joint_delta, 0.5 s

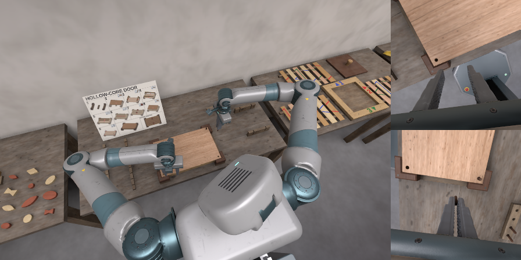R joints 91 44 -102 115 85 -79 -19, 546 -215 972, 1 0 -100, 100 1 1, 6. L joints 71 34 -88 140 73 -96 90, 373 121 949, 0 0 -100, -26 -97 0, 49. Torso joints 785. Base. Camera 34 126 1904, 49 -19 -85, -33 -94 2

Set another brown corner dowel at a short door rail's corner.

R463476475712416490746494 L497500497498495501498500 T503 B500500500
